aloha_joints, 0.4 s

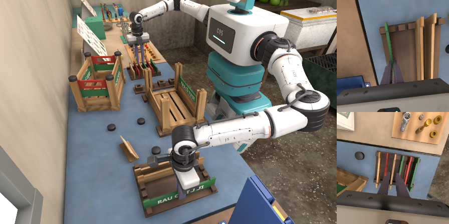R joints 114 76 -122 98 -85 81 -71, 424 -454 90, 0 0 -100, -100 -2 0, 20. L joints 88 64 -102 80 91 -77 17, 488 453 29, 0 0 -100, 2 -100 0, 6. Torso joints 341. Base. Camera 632 771 667, -24 -73 -64, -95 31 -1
[1.543, 1.124, -1.780, 1.402, 1.595, -1.339, 0.300, 0.05, 1.994, 1.324, -2.126, 1.710, -1.490, 1.415, -1.244, 0.16, 0.341, 0.000, 0.000, 0.000]

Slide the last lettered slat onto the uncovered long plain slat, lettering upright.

[1.558, 1.130, -1.772, 1.411, 1.595, -1.362, 0.303, 0.00, 1.994, 1.325, -2.126, 1.710, -1.490, 1.415, -1.244, 0.16, 0.341, 0.000, 0.000, 0.000]
